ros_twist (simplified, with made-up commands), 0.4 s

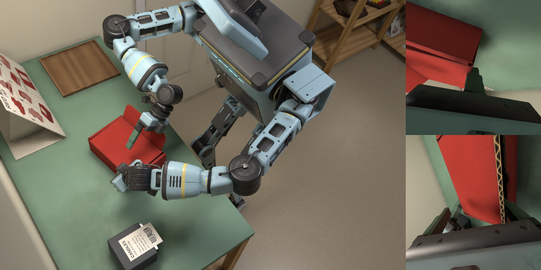R 506 -22 939, 64 9 -76, -76 -9 -65, 110. L 613 17 893, -2 -62 -78, 98 15 -14, 0. Base. Camera 934 648 2128, -43 -39 -81, -77 63 11

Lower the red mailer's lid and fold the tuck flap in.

right_twist: {linear: {x: -0.082, y: -0.008, z: 0.092}, angular: {x: -0.05, y: 0.41, z: 0.01}}
right_gripper: {position: 0.110}
left_twist: {linear: {x: 0.000, y: 0.000, z: 0.000}, angular: {x: 0.00, y: 0.00, z: 0.00}}
left_gripper: {position: 0.000}
cmd_vel: {linear: {x: 0.000, y: 0.000}, angular: {z: 0.000}}
